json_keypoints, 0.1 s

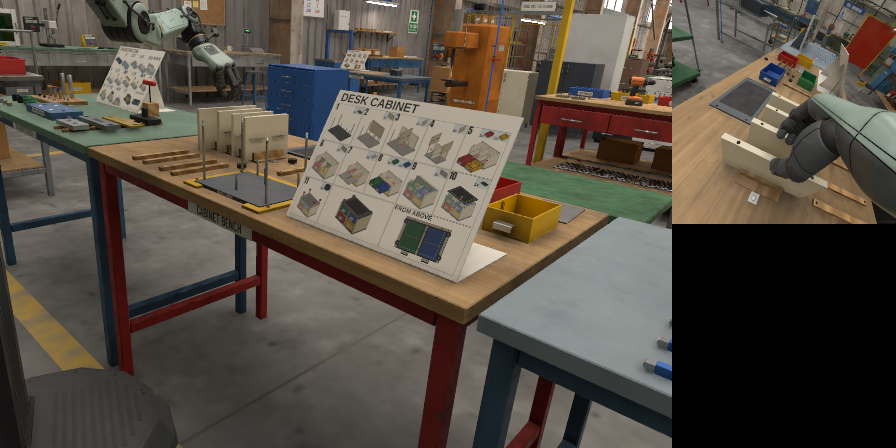R 579 450 1039, 24 7 -97, 36 -93 2, 36, tips 20 28 149, 30 84 150, 8 84 150, -13 48 80. Base. Camera 129 -1230 1233, 43 83 -34, 90 -44 6
{"arm": {"points": [550.0, 441.8, 1155.1, 568.8, 476.5, 1038.3, 589.1, 424.1, 1039.5], "thumb": [19.6, 28.3, 148.7], "index": [30.3, 83.6, 149.9], "middle": [8.0, 83.6, 149.7], "ring": [-13.4, 48.1, 79.9]}, "base": [0.0, 0.0, 0.000]}

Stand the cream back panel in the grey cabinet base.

{"arm": {"points": [552.1, 446.9, 1139.0, 570.3, 481.3, 1022.0, 589.9, 428.8, 1023.1], "thumb": [19.7, 27.5, 148.9], "index": [30.3, 82.9, 150.2], "middle": [7.9, 83.2, 149.9], "ring": [-13.1, 48.1, 80.3]}}
